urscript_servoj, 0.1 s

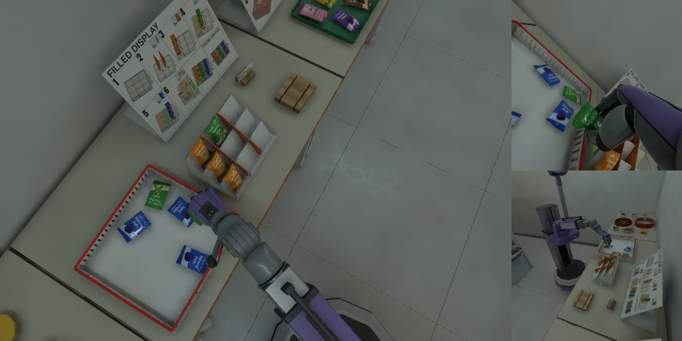R joints -6 103 49 0 -51 -12, 720 80 138, 28 -9 -96, 93 26 25, 23, tips 18 28 123, 21 66 123, 4 66 123, -9 31 79, -19 33 71. Torso joints 534. Base. Camera 446 114 1097, 27 -21 -94, -60 -80 1
servoj([-0.1039, 1.8003, 0.049, 0.0036, -0.8873, -0.2009])
rq_move(192)
set_thumb([0.018, 0.028, 0.123])
set_index([0.021, 0.066, 0.123])
set_middle([0.004, 0.066, 0.123])
set_ring([-0.009, 0.031, 0.079])
set_little([-0.019, 0.033, 0.071])
set_torso([0.534])
set_base([0.000, 0.000, 0.0000])

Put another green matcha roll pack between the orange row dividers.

servoj([-0.0650, 1.8029, 0.059, -0.1363, -0.7749, 0.1680])
rq_move(199)
set_thumb([0.018, 0.030, 0.122])
set_index([0.021, 0.064, 0.123])
set_ring([-0.009, 0.031, 0.078])
set_little([-0.018, 0.032, 0.070])
set_base([0.000, 0.000, 0.0001])
